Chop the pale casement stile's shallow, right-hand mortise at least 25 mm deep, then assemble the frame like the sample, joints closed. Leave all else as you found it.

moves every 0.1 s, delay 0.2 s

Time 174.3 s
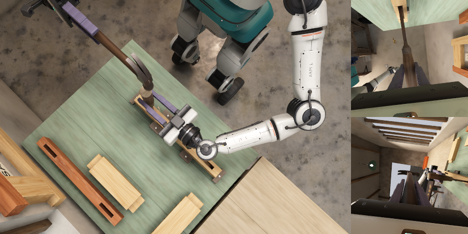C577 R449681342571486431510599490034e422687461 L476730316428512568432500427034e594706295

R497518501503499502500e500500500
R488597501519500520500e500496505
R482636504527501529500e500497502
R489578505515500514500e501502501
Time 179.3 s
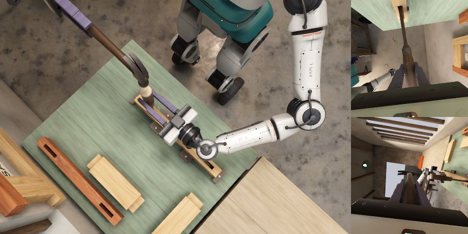C577 R447675342572500431500600500034e421679460 L476730316427511568432500427034e594706295

R510465498484500484500
R516440497473500472500
R509469500
R498525501502499501500
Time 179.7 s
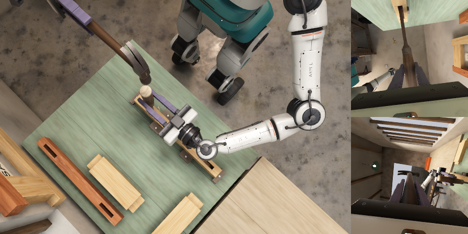C577 R451662342569471434520596480034e422687459 L476730316427511568432500427034e594706295

R489595503520500521500
R484635506528501529500
R490578505515500514500
R500499500499500498500
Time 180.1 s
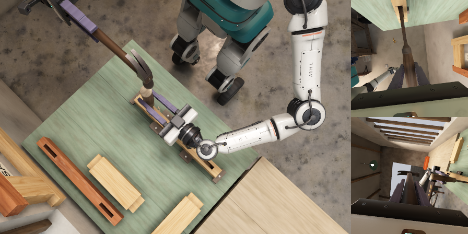C577 R447695343572503431497600502037e422686461 L476730316427512568432500427035e594706295

R506465496496501495500
R508446496492500491500
R510414497484500484500e498493498
R510407498480500480500e498498493
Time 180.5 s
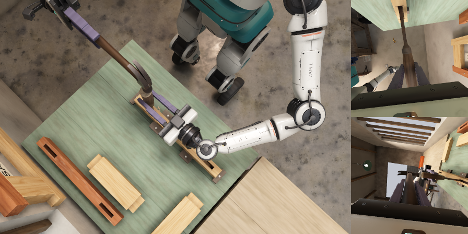C577 R448689342572493431505600495034e423689461 L476730316428511568432500427034e594706295

R504450500489499489500e500503496
R497518501503499502500e500501499
R488597501519500519500e500495505
R483637505527501528500e500497503
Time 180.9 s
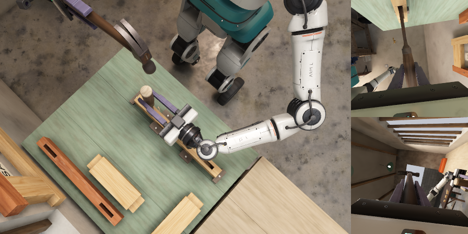C577 R451663342569470434521596480034e422687459 L476730316427511568432500427034e594706295

R490579505515500515500e501502502
R500497500502500501500e501501503
R502451496502501500500 L501506499
R500429495501500500500
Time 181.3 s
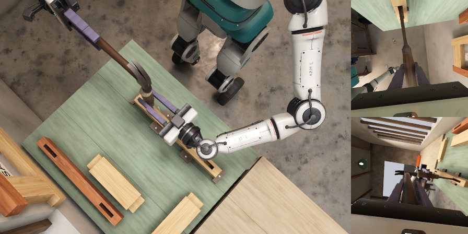C577 R447697344573499431500600499037e422687460 L476730316427512568432499427034e594706295

R500442498
R500478500 L501505500
hold
R499495499496500496500
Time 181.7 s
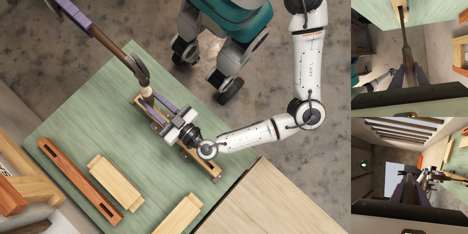C577 R447676342572503431498600502034e421680460 L476730316427511568432500427034e594706295

R501496499
R501497499496500496500
hold
hold
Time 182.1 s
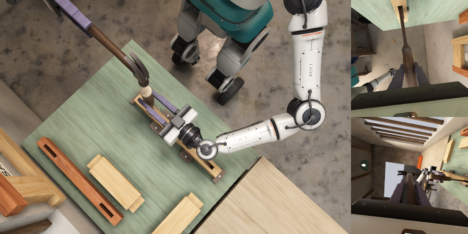C577 R447675342572502431499600501034e421680460 L476730316427511568432500427034e594706295

R508464498484500483500
R514439497473500471500
R507468500
R498526501502499501500
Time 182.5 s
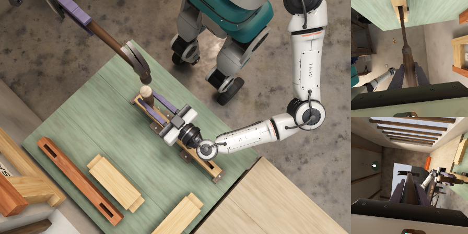C577 R449665341571479432514598485034e421683460 L476730316427511568432500427034e594706295

R490596502520500521500e498486508
R485635505528501529500e498487506
R490577505515501514500e500499502
R501500501501500499500e501503502 L501505500
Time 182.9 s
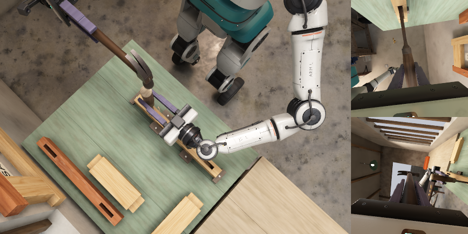C577 R448690342572499431500600499034e422686460 L476730316427511568432500427034e594706295

R505465497498500497500
R507446496493500492500
R509414496484500484500
R509407498480500480500
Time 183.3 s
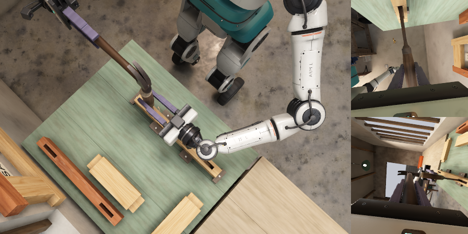C577 R448684342572491431506600494034e422687460 L476730315428511568432500427034e594706295

R504450500489499488500
R497518501503499502500
R489597501519501520500e499493506
R485637505527501529500
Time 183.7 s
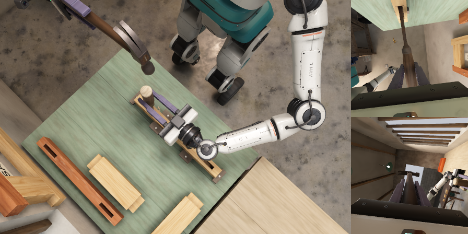C577 R451663342570472434521596481034e422688459 L476730316427511568432500427034e594706295

R491578505515500514500
R500499501501500498500
R502451496500500499500
R500429495501500501500
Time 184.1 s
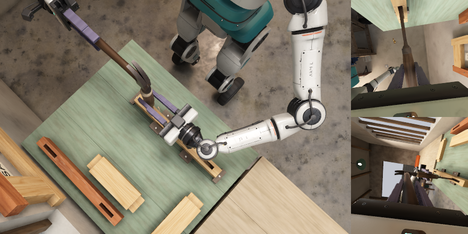C577 R446696343572500431500600500037e422688460 L476730316427512568432499427034e594706295

R500441498499500500500
R500478500
hold
R500495499496500496500
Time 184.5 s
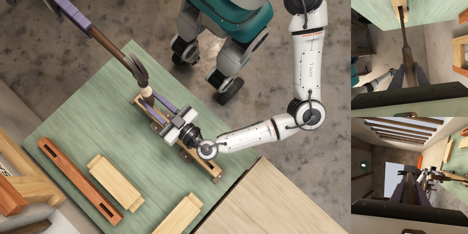C577 R447676342572503431498600503034e421680460 L476730316427511568432500427034e594706295

hold
R500497500496500496500
L501506500
hold
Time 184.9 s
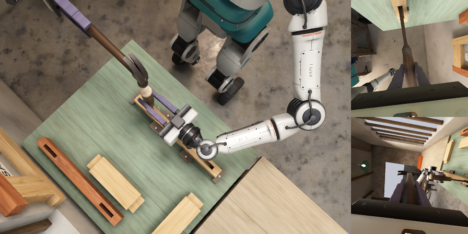C577 R447675342572502431499600501034e421681460 L476730316427511568432500427034e594706295

R502492499495500495500 L501505500
R510466499483499483500
R515446500474499473500e504525495
R508473501e503515497
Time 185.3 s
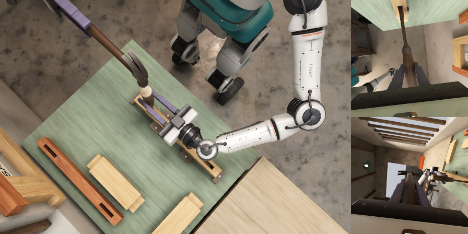C577 R447673342572494431504600496034e421681460 L476730316427511568432500427034e594706295

R499525501503500502500e501502503 L501506500
R490596502520500521500e500494507
R484635505527500528500e500496503
R490578505515500514500e501503501 L500505500
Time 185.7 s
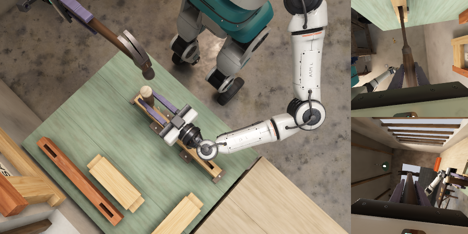C577 R450673342571481433514598486034e422687459 L476730316427511568432500427034e594706295

R501501501500500498500e501503502
R506466497497500495500e499494503 L501506500
R508446496493500492500e499494502
R509413496484500484500e500500498
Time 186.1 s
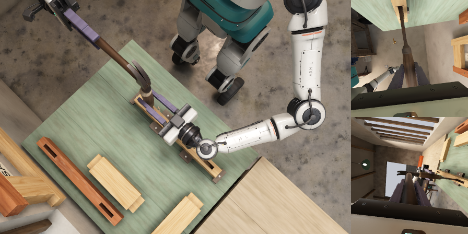C577 R447693343572495431504600497034e422688460 L476730316427512568432500427034e594706295

R509406498480500480500e500506493 L501505500
R504451499489500488500e500504496
R497518500503499502500e501502502
R488597501519500520500e501497507
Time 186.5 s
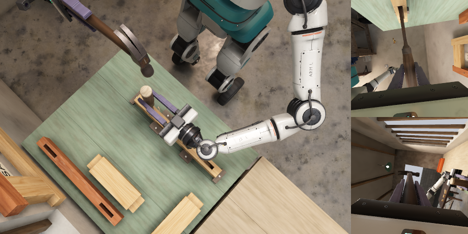C577 R451662342568468435523595477034e422688459 L476730316427511568432500427034e594706295

R484637505527501528500e500496504
R491579505515500514500e500500500
R500499500501500499500e500499501 L501505500
R502451496501501500500e497484503
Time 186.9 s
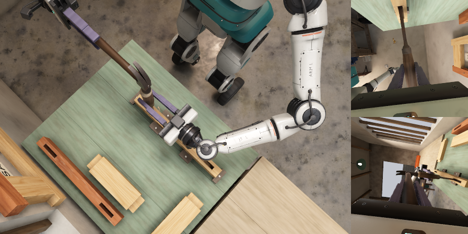C577 R446697343572500431499600500038e422686460 L476730316427512568432499427035e594706295

R501426496501500501500e495474501
R500441498498500500500e496480498
R500479499e499494499
R499496499e500502499 L500506500
